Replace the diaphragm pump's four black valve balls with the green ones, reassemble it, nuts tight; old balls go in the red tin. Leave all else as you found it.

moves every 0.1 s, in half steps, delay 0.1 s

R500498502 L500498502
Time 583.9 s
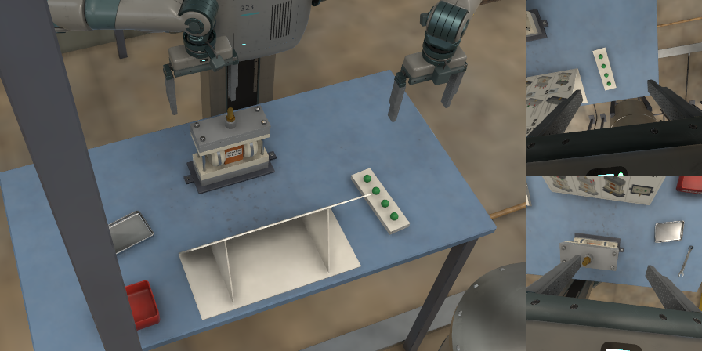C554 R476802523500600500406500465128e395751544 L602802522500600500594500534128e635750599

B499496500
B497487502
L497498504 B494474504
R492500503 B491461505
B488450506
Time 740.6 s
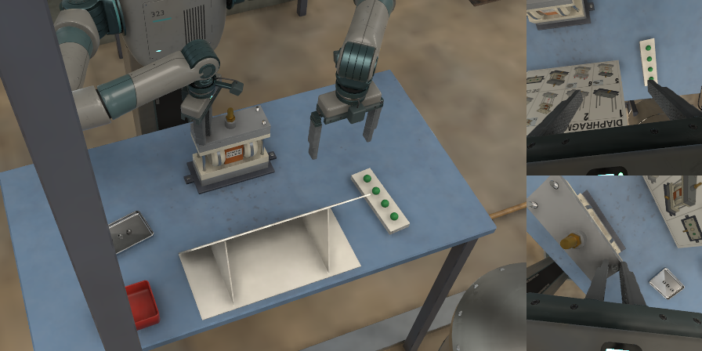C554 R475838527500600500455500411022e397786498 L555811501500600500592500540128e571758584

R498498502498642500500
R500498502498642500500e489464508
R500498502500644498500
R500498502500644498500
R498498502500644498500e492462513
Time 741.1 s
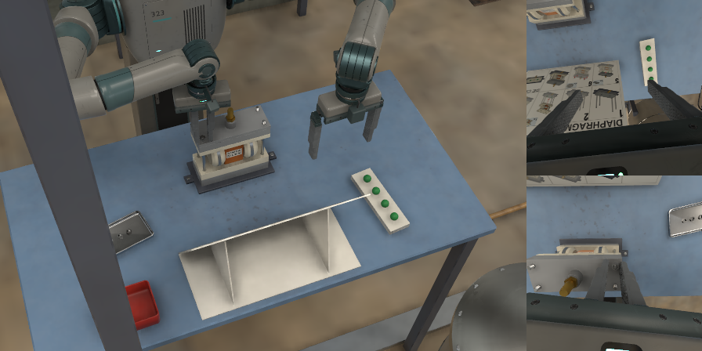C554 R475838527500600500401500488022e395778500 L555811501500600500592500540128e571758584

R498498502500642500500
R498496502500642500500
R500498502500642500500
R498498502498644500500e495458518
R500498502498644500500
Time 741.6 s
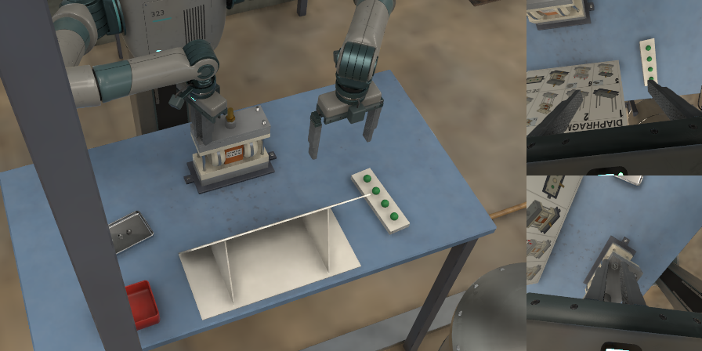C554 R475838527500600500437500578022e394770503 L555811501500600500592500540128e571758584

R498498502498644500500
R499498504500642500500e499456520
R500498502500642500500
R500498502498642500500
R498498502498644500500
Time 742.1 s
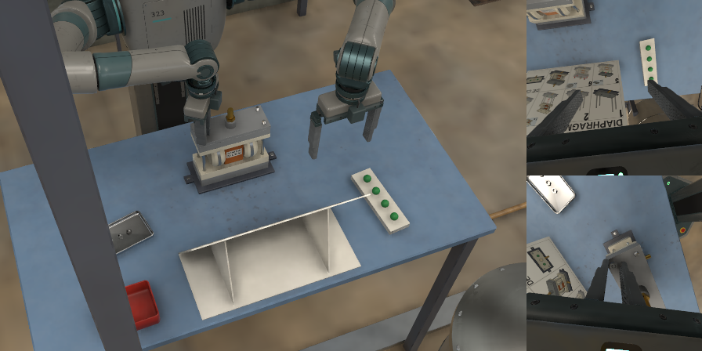C554 R475838527499600501541500591022e393759508 L555811501500600500592500539128e571758584

R498496502498644500500e502452527
R498496502498644500500
R498498502498644500500
R500498502500642500500e507450533
R500498502500642500500
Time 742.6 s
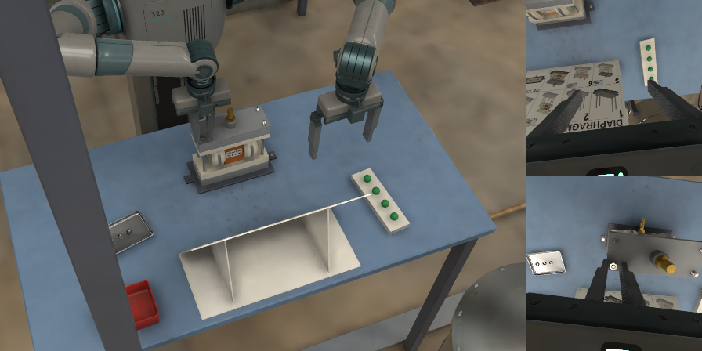C554 R475838527500600500597500523022e394751513 L555811501500600500592500540128e571758584

R500498502500642500500
R498498502498620500500
R498498502498576500500
hold
hold
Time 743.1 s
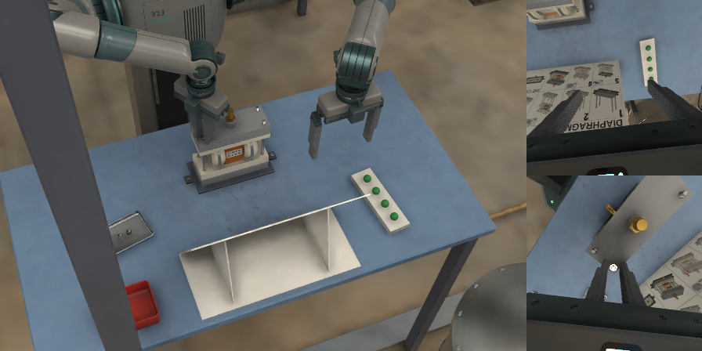C554 R475838527500600500579500439022e396741520 L556811501500600500592500540128e571758584

R498498500500502500485
hold
hold
hold
R500498500500476500500
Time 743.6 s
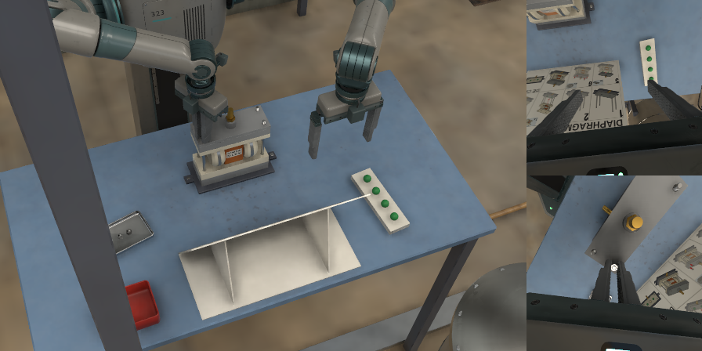C554 R475838527500600500576501435012e396740520 L555811501500600500592500540128e571758584

R500498500500432500500
R500498500500390498500
R500498500500364498500e490556458
R500498500500354498500
R502498500500352498500
